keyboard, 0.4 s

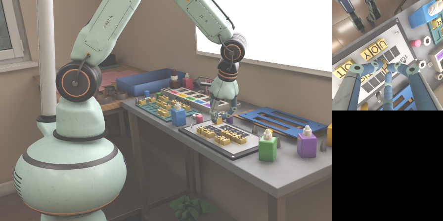R 136 403 1119, -20 94 28, 55 -13 83, 15, tips 0 -20 146, 6 4 142, -16 11 146. Base. Camera 471, -3 31 95, 100 9 0

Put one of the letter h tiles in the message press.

> d4 f20 s15 x15
